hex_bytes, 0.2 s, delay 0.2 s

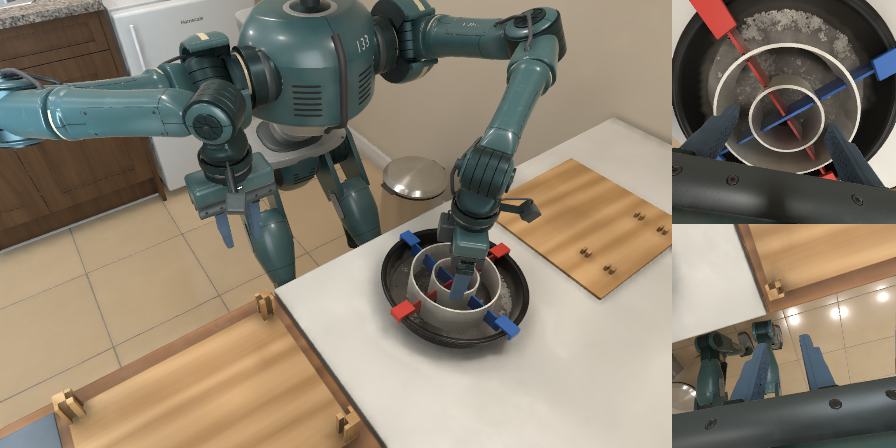R -140 496 484, 1 100 0, -86 1 -50, 34. L 207 591 493, 0 100 1, -18 1 -98, 92. Base. Camera 663, 0 70 71, 100 -1 0

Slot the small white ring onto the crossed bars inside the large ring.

800800800800800800B1D7ED6A968580080080029A800800800
